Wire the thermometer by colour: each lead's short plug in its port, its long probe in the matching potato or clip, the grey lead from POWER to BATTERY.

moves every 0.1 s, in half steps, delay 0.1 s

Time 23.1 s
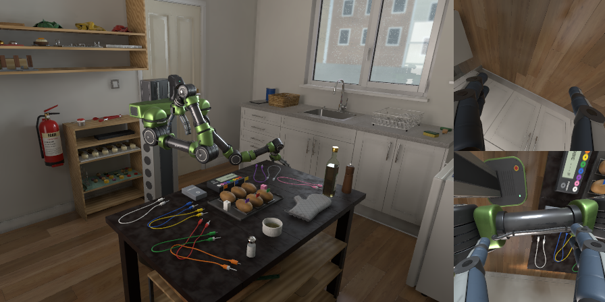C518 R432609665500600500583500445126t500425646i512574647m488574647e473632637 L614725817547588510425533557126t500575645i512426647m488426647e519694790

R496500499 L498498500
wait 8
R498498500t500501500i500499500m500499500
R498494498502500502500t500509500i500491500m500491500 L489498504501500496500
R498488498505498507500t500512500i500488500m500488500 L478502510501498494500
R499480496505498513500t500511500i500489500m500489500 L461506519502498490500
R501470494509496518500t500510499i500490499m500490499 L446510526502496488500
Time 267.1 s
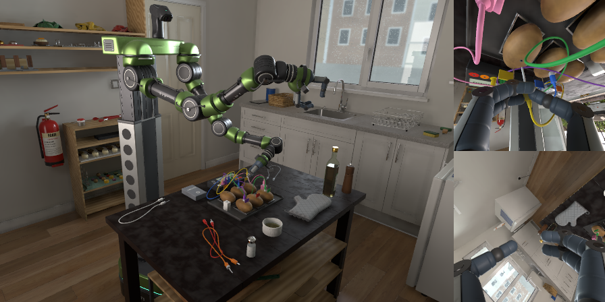C518 R579541521568569525427567515033t500474629i512524631m488525631e468556557 L531668643438578505474486405000t500507629i512499628m488487631e493609691

hold
L500502502
L504510501
L504514501
L500514502
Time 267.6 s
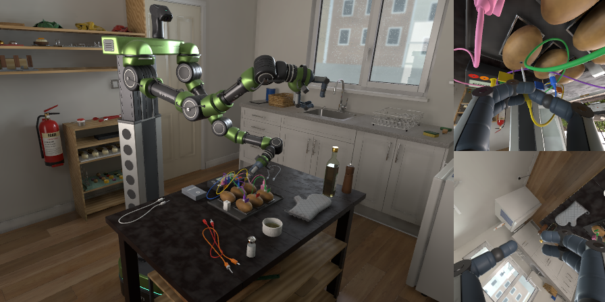C518 R579541521568569525427567515033t500474629i512524631m488525631e468556557 L532669642438578505474486405000t500507629i512499628m488487631e493609691

L493510505
L491506504
L491504504
L493504503
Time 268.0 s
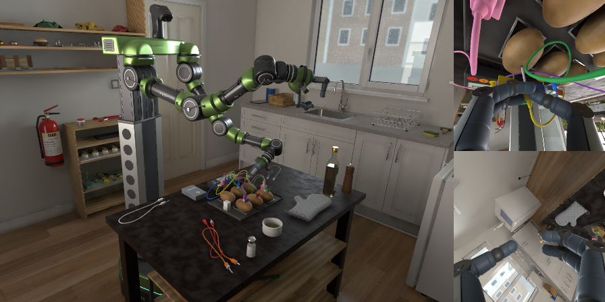C518 R579541521568569525427567515033t500474629i512524631m488525631e468556557 L531671643438578505474486405000t500507629i512499628m488487631e493609691

L497504504
L502504502
L509508504t500493497i500502498m500517488
L517514506t500491495i500504497m500518486
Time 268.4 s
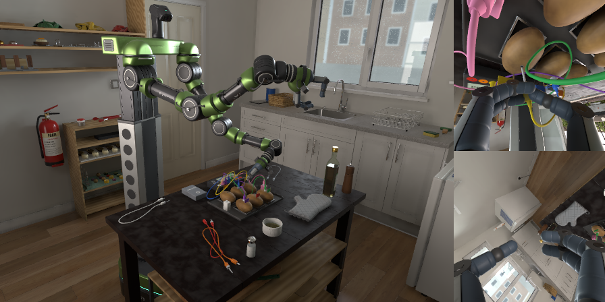C518 R579541521568569525427567515033t500474629i512524631m488525631e468556557 L531671643438578505474486405000t500508629i512499628m488487631e493609691

L517516508t500489494i500505496m500519486
Lt500490495
Lt500492497i500503498m500518487
Lt500495498i500501499m500516488
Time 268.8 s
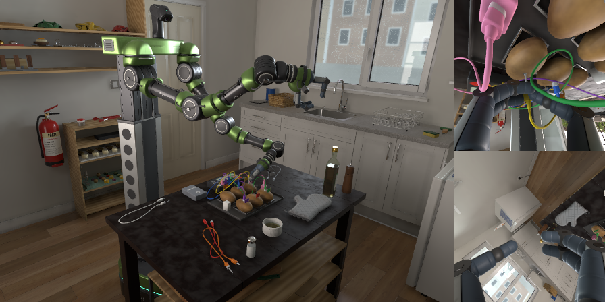C518 R579541521568569525427567515033t500474629i512524631m488525631e468556557 L534673644438578505474486405000t500507629i512500627m488487631e497606690

Lt500488491i500503498m500514494
Lt500486489i500505497m500515493
L498504502t500482486i500508495m500518490
L498514502t500481484i500509493m500521487
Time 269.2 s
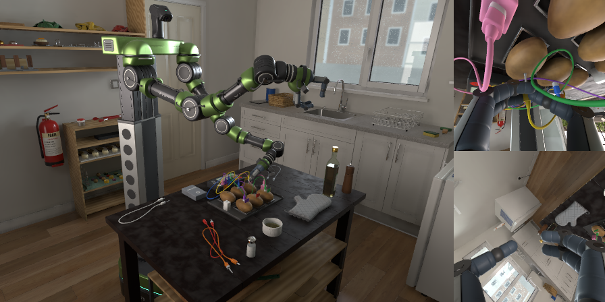C518 R579541521568569525427567515033t500474629i512524631m488525631e468556557 L534674644438578505474486405000t500507628i512501627m488486632e497606690

L498522502t500481484i500509493m500522487
L498530502
L498530502
L497530504
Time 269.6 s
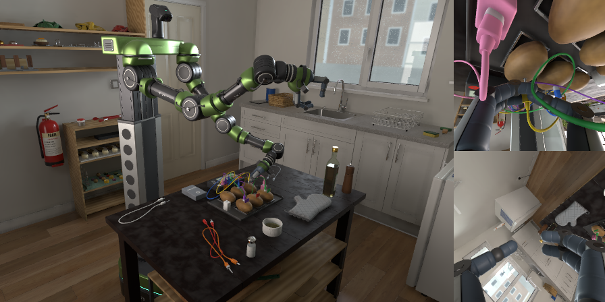C518 R578541521568569525427567515033t500474629i512524631m488525631e468556557 L534676643438578505474486405000t500506627i512502626m488486631e499605690

L497530504
L497530504
L497520504
L497512504
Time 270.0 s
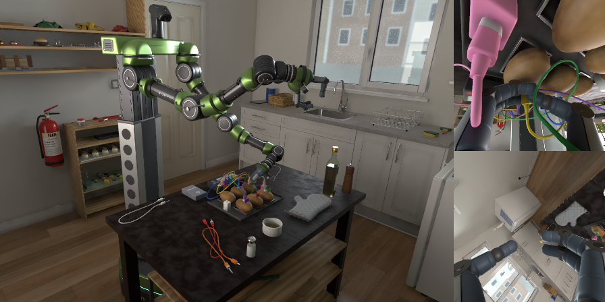C518 R579541521568569525427567515033t500474629i512524631m488525631e468555557 L534680643438578506474486405000t500505626i512502626m488486631e501602689

hold
hold
hold
hold
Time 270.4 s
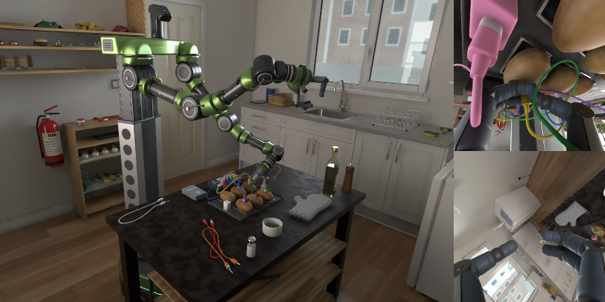C518 R578541521568569525427567515033t500474629i512524631m488525631e468555557 L534680643438578506474486405000t500505626i512502625m488486631e501602688

R495500515498500500500 L498506502
R488502528498498498500 L498500502t500483487i500507496m500521488
R483508543497496495500 L498498502t500489492i500501499m500516491
R478512557495494493500 L500496502t500499499i500493503m500509496
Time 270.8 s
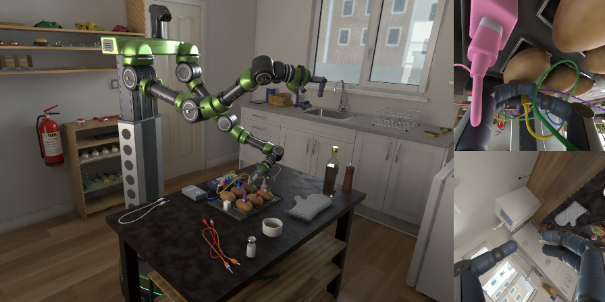C518 R577542523568568525428567514033t500474629i512524631m488525631e468558558 L534680643438578506474486405000t500505626i512502626m488486632e501602689

R469518579494492491500 L505488503t500515503i500481505m500495499
R462524596494490491500 L514478503t500521503i500477504m500488499
R457528610494488489500 L524462503t500523502i500479502m500486498
R456530613492486488500 L534448505t500512501i500487501m500489499
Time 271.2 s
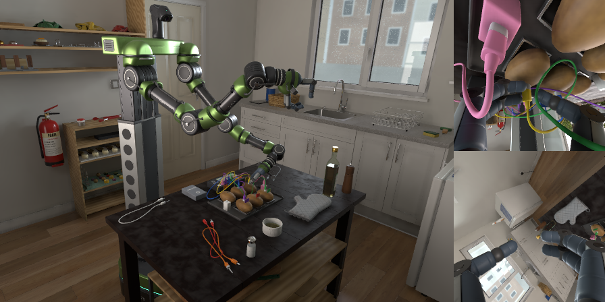C518 R572545536571566526431572508033t500474629i512524631m488525631e465572563 L536678644438578505474486405022t500520629i512484630m488480631e501603689

R455530617493486486500 L547430508t500503500m500497500
R455530617493486486500 L557414512t500498500
R455530617493486486500 L561404519498500498500
R456530615492486488500 L561402529500498492500m500501500
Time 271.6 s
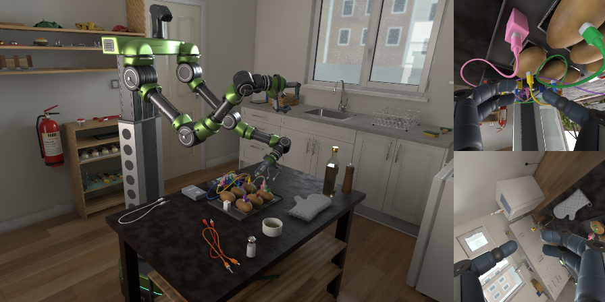C518 R565550556574561528437577500033t500474629i512524631m488525631e460589573 L544666645438578505474486405036t500527629i512475631m488474630e506598689

R456530615492486488500 L561420551498496481500m500501500
R454530615492486488500 L562442574497492473500
R454532615493486486500 L567466591497490467500
R456530613493486486500 L572478597496490462500
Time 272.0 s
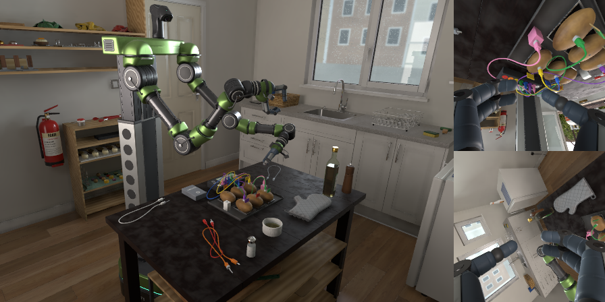C518 R556556579577556531444582490033t500474629i512524631m488525631e452604586 L558652656450587501476488404035t500526629i512475631m488475630e506600696

R461526600494488489500 L572488599496490460500
R469520579495490493500 L574490599496490460500
R480512547499494496500 L572492597498490461500
R489506522 L574490597498490461500
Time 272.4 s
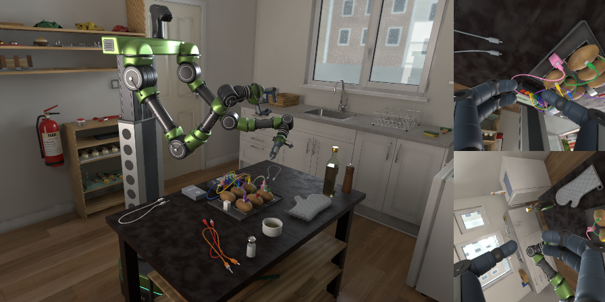C518 R551560593578553534449585484033t500474629i512524631m488525631e446610593 L570651671469595497479490403035t500526629i512475631m488475630e505602703

L572492597498490461500
L572492597496490460500
L572492597496490460500
L572490599496488460500
